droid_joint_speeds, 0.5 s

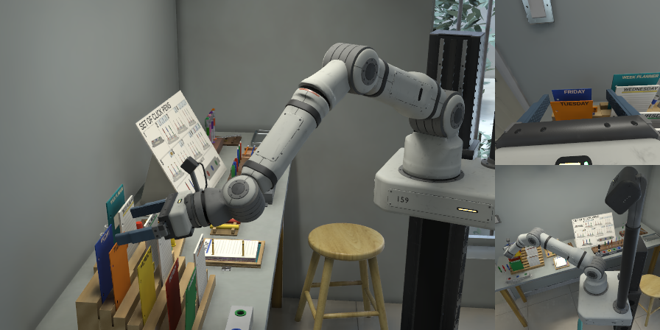R joints 18 61 67 75 -49 -53, 791 -414 1024, 37 -89 -26, -92 -39 2, 110. Torso joints 554. Base. Camera 1723 303 1531, -85 -43 -32, -45 89 0

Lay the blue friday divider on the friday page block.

[-0.03, 0.13, -0.23, 0.08, -0.11, -0.08, 0.00, 0.000, 0.000, 0.000, 0.000]
